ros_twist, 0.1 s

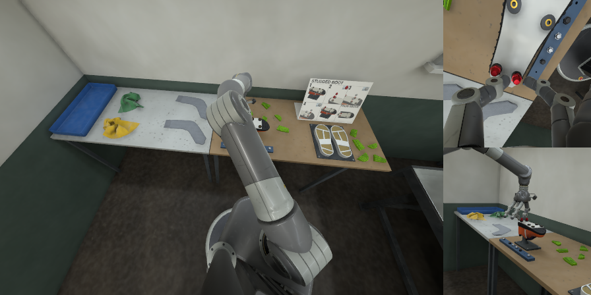R 607 386 184, 0 0 -100, -76 -66 0, 24, tips 0 -25 176, 30 127 155, 0 22 177, -30 126 155. Camera -1 187 934, 44 23 -87, 45 -89 0

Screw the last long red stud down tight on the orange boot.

twist: {linear: {x: 0.000, y: 0.001, z: 0.008}, angular: {x: 0.00, y: 0.00, z: 0.35}}
gripper: {position: 0.023}
thumb: {thumb_x: 0.000, thumb_y: 0.000, thumb_z: 0.000}
index: {index_x: 0.000, index_y: 0.000, index_z: 0.000}
middle: {middle_x: 0.000, middle_y: 0.000, middle_z: 0.000}
ring: {ring_x: 0.000, ring_y: 0.000, ring_z: 0.000}
